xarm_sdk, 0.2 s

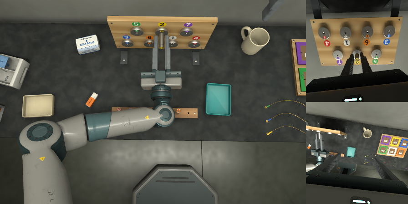R 699 -182 457, 0 0 -100, 0 -100 0, 128. L 749 120 218, 100 0 -1, 0 99 -12, 25. Camera 395 142 928, 20 1 -98, 2 -100 0
right.set_servo_cartesian([699.4, -182.2, 457.0, 179.9, 0.1, 0.1])
right.set_gripper_position(850)
left.set_servo_cartesian([749.3, 120.0, 217.8, -92.8, 83.0, -92.7])
left.set_gripper_position(166)

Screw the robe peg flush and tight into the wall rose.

right.set_servo_cartesian([699.4, -182.2, 457.1, 179.9, 0.1, 0.0])
left.set_servo_cartesian([749.0, 120.4, 217.6, -90.6, 47.5, -90.5])
